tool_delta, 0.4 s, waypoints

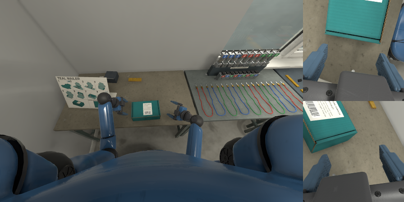R 149 692 364, -54 52 66, 26 -65 72, 94. L -201 697 371, 33 92 22, 8 21 -98, 94. Base. Camera 858, 0 85 53, 100 0 0

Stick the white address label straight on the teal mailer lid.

done
